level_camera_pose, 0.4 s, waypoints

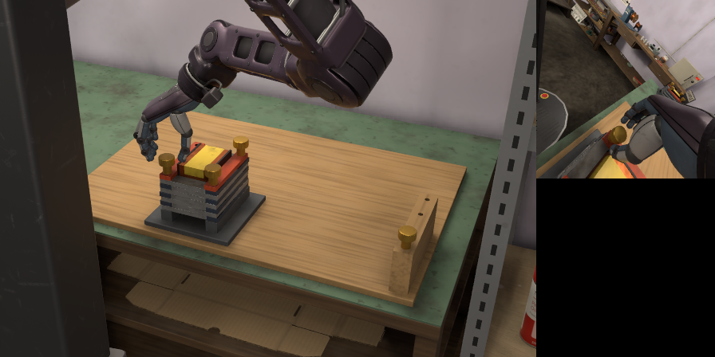R -151 563 1018, 0 100 0, -99 0 14, 36, tips 13 15 104, 18 63 105, 3 64 105, -10 64 102, -23 66 91. Base. Camera 700, 1 51 86, 100 -1 0
R462641505500600500401500514036t500500500i500500500m500500500r500500500l500500500 B500500500

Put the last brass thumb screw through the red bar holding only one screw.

R473634499500600500401500517036t500499500m500499500l500499500
